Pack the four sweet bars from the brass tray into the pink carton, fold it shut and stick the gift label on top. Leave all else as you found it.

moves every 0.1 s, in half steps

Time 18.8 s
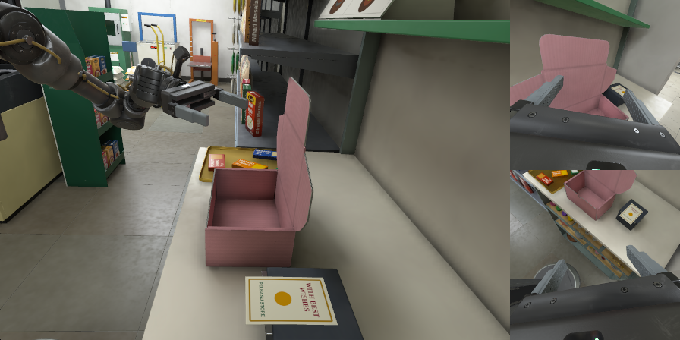C526 R427530306553573543579476444110e361431247 L489540393582507444443508418110e404569480

hold
B503500506
B510500519
B518501538
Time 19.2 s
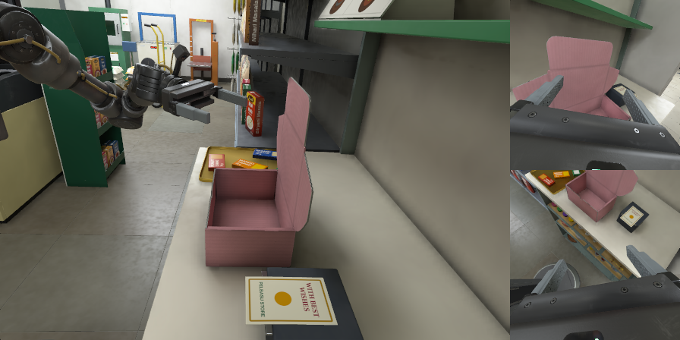C526 R429530307552573545580476446110e365431247 L489540396583507445445508417110e403569481

R507502502 L505504502 B526501553
L506504504 B530502560
B531502561
B527501555
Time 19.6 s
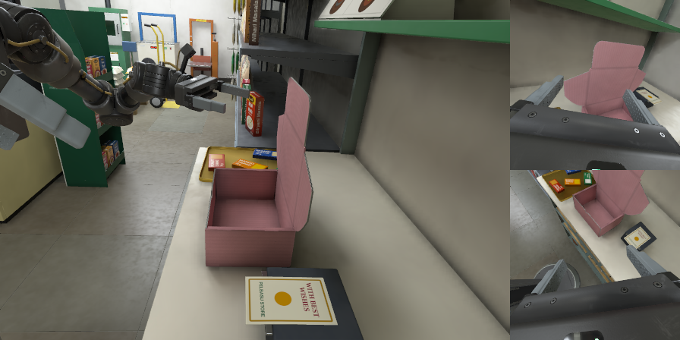C526 R448530320543573553589476460110e395431250 L492541418592507461460508409110e392569487

B521501541
B512500525
hold
R494498496 L496498495
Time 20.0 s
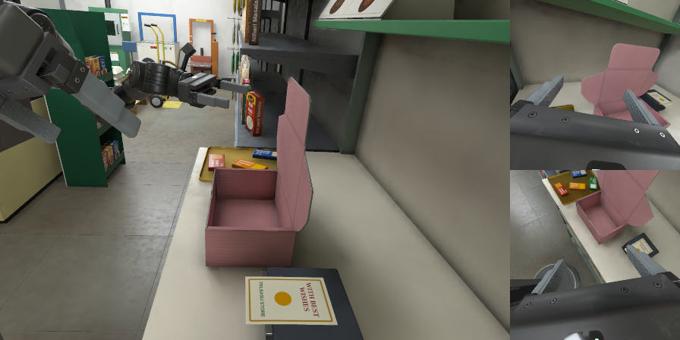C526 R456530327538573556592476468110e409431253 L492541428595507468468508406110e386569489

hold
hold
hold
hold
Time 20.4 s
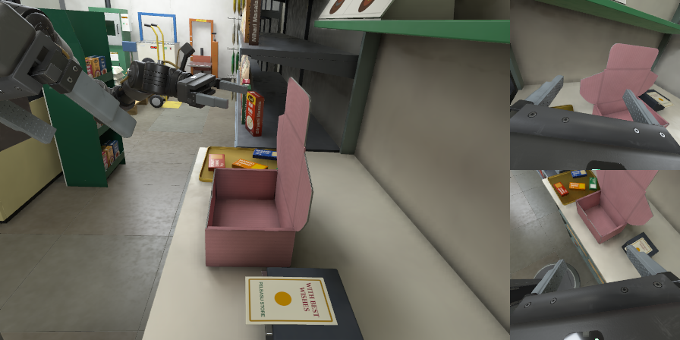C526 R456530327539573556592476468110e408431252 L492541428594507468468508406110e387569488

hold
hold
L500498500
hold
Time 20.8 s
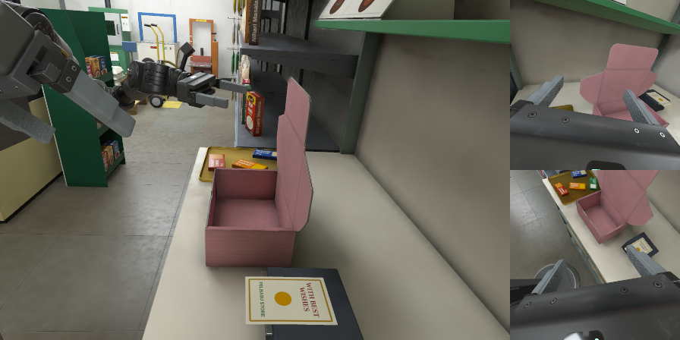C526 R456530327539573556592476468110e408431252 L492540428595507468468508406110e387569488

R502502499500500500460 L502502499500500500460
R508508499501504502460e516510492 L506512504502500506460
R516520496503510503460e532524484 L512524508505500513460
R529536491506518504472e554540480 L521542516510502522460
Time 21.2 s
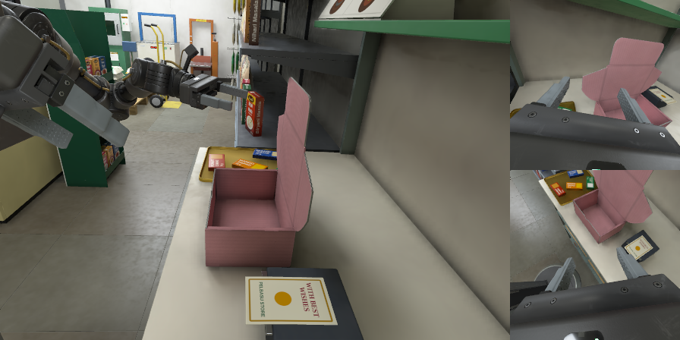C526 R457532327540573556591478465077e412434251 L493543429594512468467508406089e388566490

R541548489507524506500e569554478 L531558520512504527500
R551556487507528508500e578564479 L535568525515504533500
R553562487507530508500e577570482 L534570528515502535500
R551564487507532508500e573576485 L533568530518502536500
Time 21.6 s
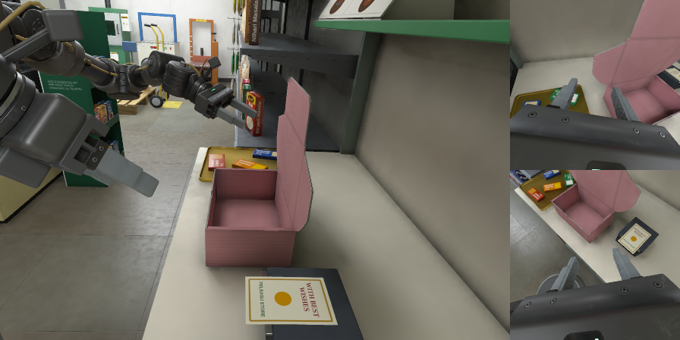C526 R468545324547573550582486444064e427446246 L501558434587538469462510408063e395551498

R551562487509534507500e569580485 L533568530518502536500
R550562485509534507500e563582487 L533568530516502537500
R550562485507532508500e555582488 L531568531516502537500
R548560486507530508500e549584488 L526566531516504537500
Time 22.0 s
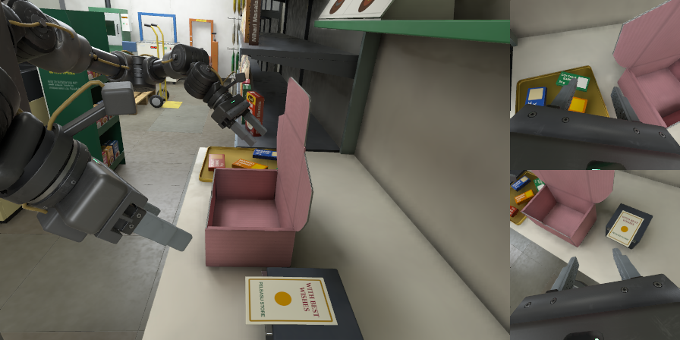C526 R479559321554573543567494426064e440464243 L508572441573563473458511410063e409544498

R544556488507528508500e542582486 L520564531516504537500
R534544489506522504500e530568489 L504552535513502536500
R523530493505516502500e518544496 L487542535510502537500e545474489
R511514496503508501500 L469530537508500538500e532458501
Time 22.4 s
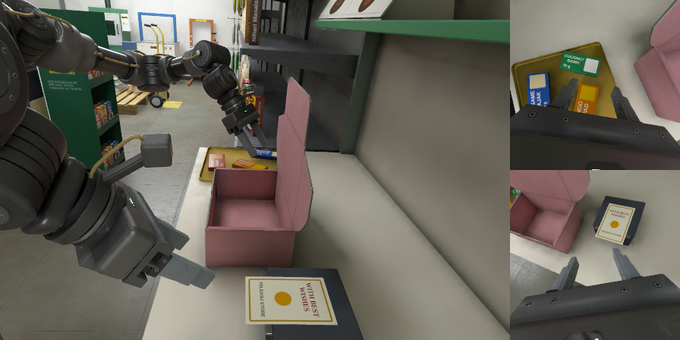C526 R485567319557573538556500417064e447478241 L509583447556580478454507412063e421542494

L458520541507498536500e521454505
R498500501 L460514534504498528500e512466504
L471510524501500521500e509480501
L483506513502500512500e506490500
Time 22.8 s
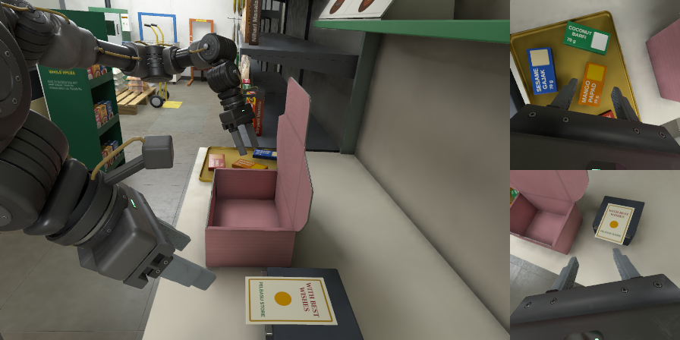C526 R486567319557573538555500417064e447478241 L501586454537591481454500411063e423535495

hold
hold
hold
hold
L505514496498500501500e502500499
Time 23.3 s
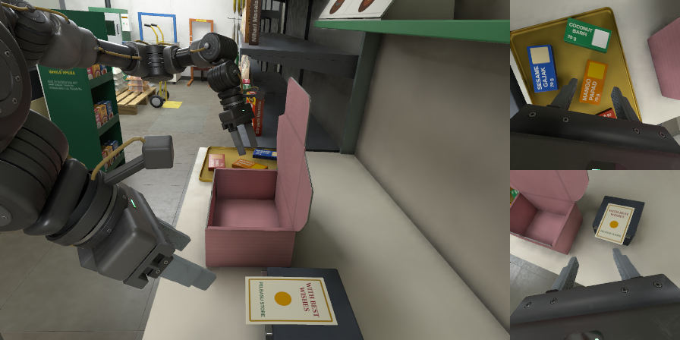C526 R486567319557573538555500417064e447478241 L500586455536591481454500411063e424534495

L511528494498500501497e504498499
L512540493e504498499
L512542493e505502496
L509540496500500500497e506510493
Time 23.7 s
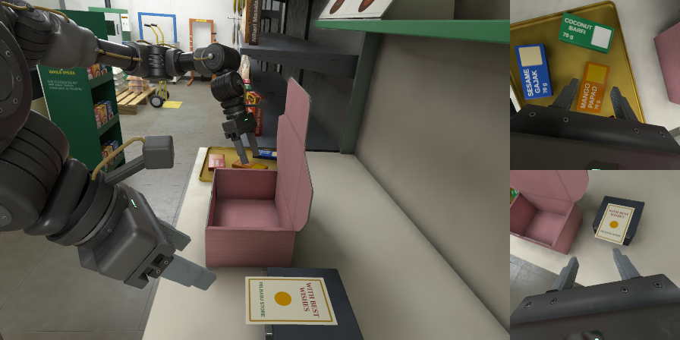C526 R486567319557573538555500417064e447478241 L503594453536591481454500411060e425534494

L505534496e502512495
L501520497500500500497
L501506497
L500500500500500500497
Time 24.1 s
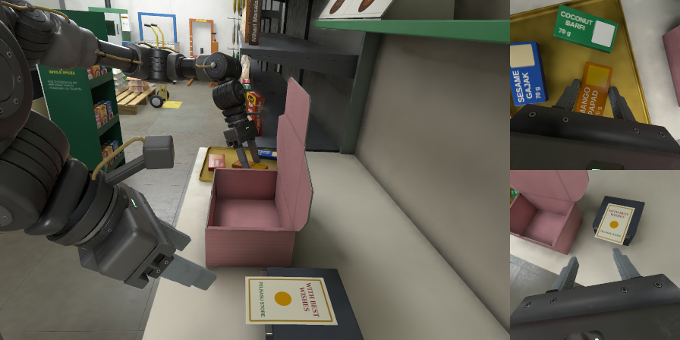C526 R486567319557573538555500417064e448478241 L504598453536591481454499411054e425536493

hold
L500498500500500500497
hold
L500498500500500500497
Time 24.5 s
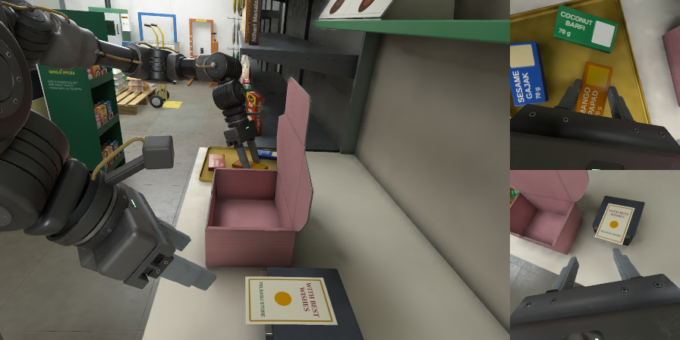C526 R486567319557573538555500417064e447478241 L504598453536591481454499411049e425536493

L496488500
L489470498
L483444494e493456515
L476422488500498500500e497438516
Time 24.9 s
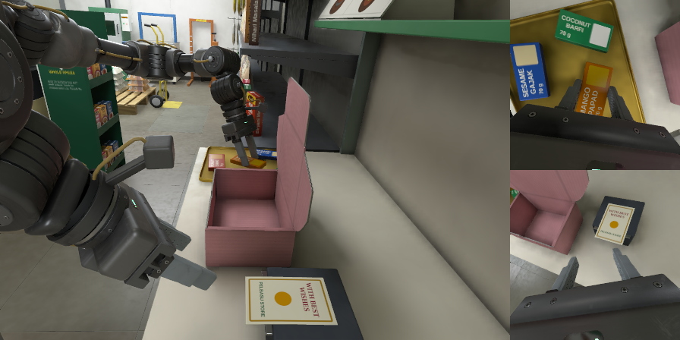C526 R486567319557573538555500417064e447478241 L502592452536591481454499411049e425532495

L476420464500490500500e509440507
L481434432500482500500e533456490
L487452409500476500500e558462472
L492464400502472499500e577458456
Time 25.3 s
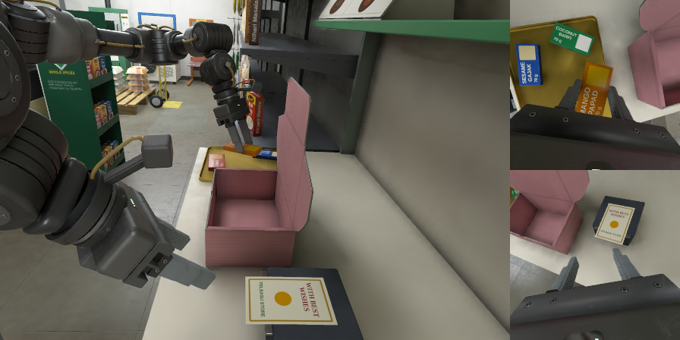C526 R486567319557573538555500417064e447478241 L498579440538591485464500407049e431522493

L497470394501472502500e593446440
Re499500498 L499474396501474502500e595436428
L501480395500474500500e594430414
L506488395500476500500e589426401
